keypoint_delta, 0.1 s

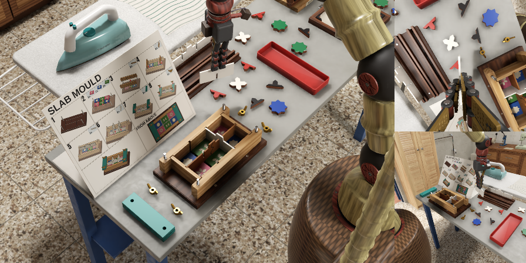R 58 1202 1216, 0 100 -2, 38 -1 -93, 3. Base. Camera 2207, 0 78 62, 100 0 0

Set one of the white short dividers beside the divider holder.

R469518543496500497501501511 B500500500
